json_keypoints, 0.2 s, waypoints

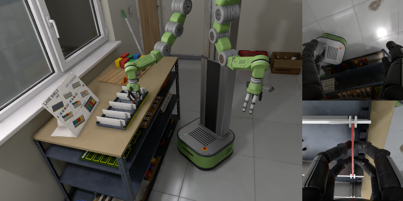R 613 -129 65, 2 -2 -100, -60 80 -3, 0, tips 19 -6 146, 18 8 147, -18 7 146, -18 -7 146. L 212 528 167, 0 0 -100, 97 26 0, 126, tips 18 74 147, 18 -74 147, -18 -74 147, -18 74 147. Base. Camera 1222 1087 957, -43 -71 -56, -81 58 -10
{"right": {"points": [610.4, -125.8, 185.2, 618.6, -136.8, 65.6, 606.7, -120.8, 65.0], "thumb": [18.6, -5.6, 146.3], "index": [18.4, 8.0, 146.5], "middle": [-18.4, 7.1, 146.2], "ring": [-18.4, -6.7, 145.8]}, "left": {"points": [212.0, 528.2, 286.7, 282.8, 547.2, 166.9, 141.7, 509.2, 166.6], "thumb": [18.4, 74.0, 146.6], "index": [18.4, -74.1, 146.5], "middle": [-18.4, -74.1, 146.5], "ring": [-18.4, 74.1, 146.5]}, "base": [0.0, 0.0, 0.000]}

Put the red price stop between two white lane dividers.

{"right": {"points": [610.8, -125.7, 179.5, 619.1, -136.7, 59.8, 607.1, -120.7, 59.2], "thumb": [18.6, 9.9, 138.3], "index": [18.4, -15.2, 133.7], "middle": [-18.4, -15.6, 133.6], "ring": [-18.4, 13.7, 134.4]}, "left": {"points": [212.1, 528.1, 286.8, 282.8, 547.2, 166.9, 141.7, 509.1, 166.7]}, "base": [0.1, -0.1, 0.000]}
